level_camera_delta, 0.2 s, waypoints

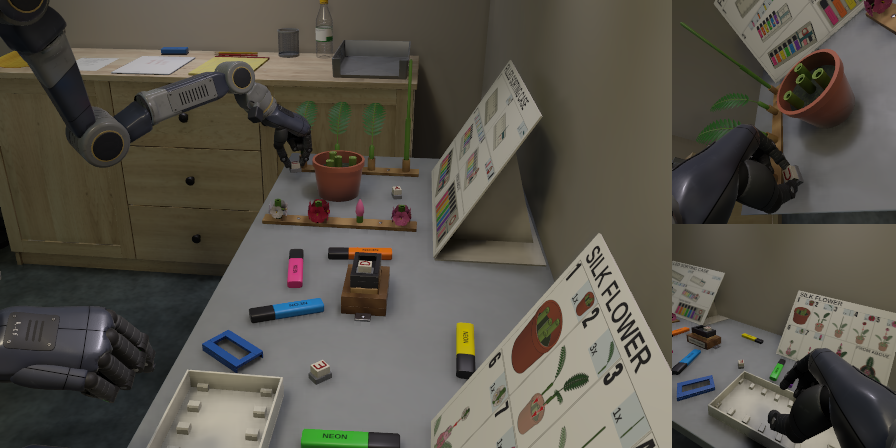R -214 415 532, 28 84 46, 96 -29 -5, 18, tips 15 24 124, 15 70 126, 7 44 74, -10 40 66, -22 39 60. L -94 514 1395, 1 98 19, -97 5 -22, 6, tips 15 -32 124, 15 -62 125, 7 -43 71, -10 -40 63, -21 -40 57. Base. Camera 558, 0 43 90, 100 0 0

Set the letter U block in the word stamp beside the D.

R500500500500500500501t500500500i499500500m500500500r500500500l500500500 L509406469500500500494t501491497i502509497m500500495r500500495l500499496 B500500500
